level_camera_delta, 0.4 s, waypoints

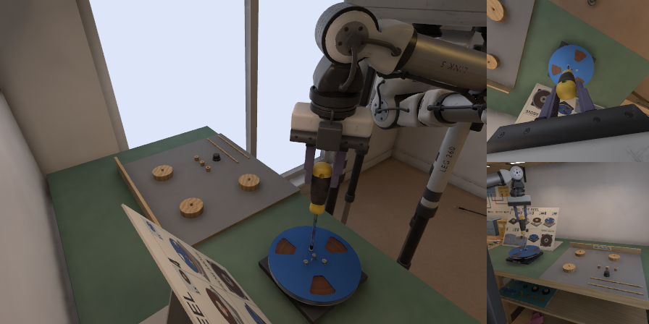R 127 288 392, 0 100 0, 96 0 -28, 31. Camera 520, -1 55 84, 100 1 0

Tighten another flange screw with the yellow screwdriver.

R499476499499433500491
